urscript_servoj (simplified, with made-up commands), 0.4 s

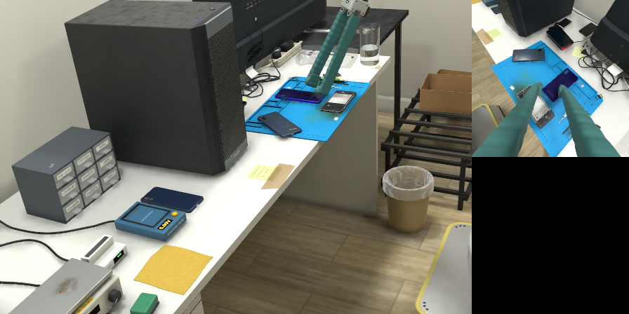R joints 27 10 113 36 53 -93, 763 -140 59, 35 35 -87, 70 -71 0, 62. Torso joints 97. Camera -44 1710 922, 47 -74 -48, -87 -48 -11
servoj([0.4668, 0.1771, 1.9687, 0.6262, 0.9234, -1.6164])
rq_move(172)
set_torso([0.097])

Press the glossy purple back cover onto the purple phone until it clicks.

servoj([0.4607, 0.1023, 2.1807, 1.0685, 0.6039, -1.6835])
rq_move(137)
